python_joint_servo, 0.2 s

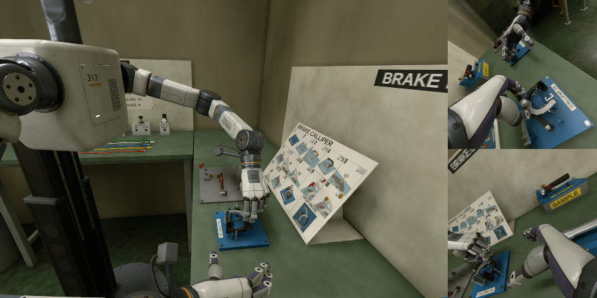R joints -2 40 -4 93 105 -37 6, 538 -264 84, 18 91 -36, 98 -20 0, 96, tips 15 -12 123, 21 106 124, 4 106 125, -13 107 122, -28 104 102. L joints 73 13 -94 72 95 -44 -31, 564 -80 66, 0 1 -100, -14 99 1, 23, tips 15 -28 124, 23 -66 125, 6 -66 125, -10 -41 65, -22 -40 58. Torso joints 790. Base. Camera 520 -575 474, -6 93 -37, 100 8 2
right.servo_j([-0.038, 0.704, -0.077, 1.624, 1.832, -0.638, 0.098])
right.gripper.move(0.096)
right.move_thumb(0.015, -0.012, 0.123)
right.move_index(0.021, 0.106, 0.124)
right.move_middle(0.004, 0.106, 0.125)
right.move_ring(-0.013, 0.107, 0.122)
right.move_little(-0.028, 0.104, 0.102)
left.servo_j([1.281, 0.234, -1.642, 1.249, 1.655, -0.774, -0.536])
left.gripper.move(0.023)
left.move_thumb(0.015, -0.028, 0.124)
left.move_index(0.023, -0.066, 0.125)
left.move_middle(0.006, -0.066, 0.125)
left.move_ring(-0.010, -0.041, 0.065)
left.move_little(-0.022, -0.040, 0.058)
torso.move(0.790)
base.move(0.000, 0.000, 0.000)

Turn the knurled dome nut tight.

left.servo_j([1.319, 0.269, -1.727, 1.393, 1.311, -0.669, 0.080])
left.move_thumb(0.015, -0.029, 0.124)
left.move_ring(-0.010, -0.040, 0.065)
left.move_little(-0.021, -0.040, 0.059)
